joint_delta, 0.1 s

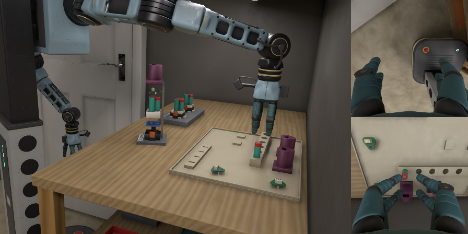R joints 64 88 -80 58 99 -75 -59, 351 -681 972, 1 1 -100, 88 48 1, 28, tips 19 -22 131, 19 22 131, -19 22 131, -19 -22 131. L joints -9 38 -56 78 -161 43 -41, 182 248 588, 0 0 -100, 0 -100 0, 112, tips 19 66 131, 19 -66 131, -19 -66 131, -19 66 131. Torso joints 791. Base. Camera -372 -1151 1224, 63 73 -27, 77 -64 5

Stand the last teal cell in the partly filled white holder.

R478465491420518521450499t500500500i500500500m500500500r500500500 L500500500500501499500500r500500500 B500500500
